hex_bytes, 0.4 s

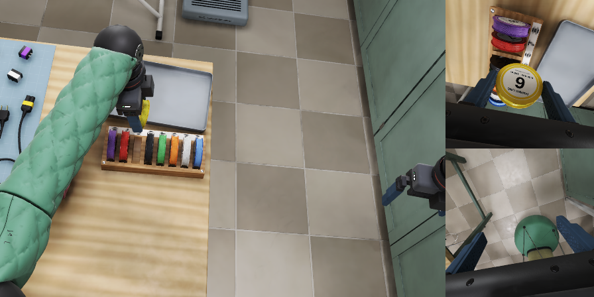R 547 890 410, 0 100 0, 99 0 -12, 110. L -19 959 614, 20 98 0, 1 0 100, 69. Camera 1100, 15 86 49, 99 -17 0

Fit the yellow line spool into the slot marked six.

80080080080080080000089969E97C8134C3801663
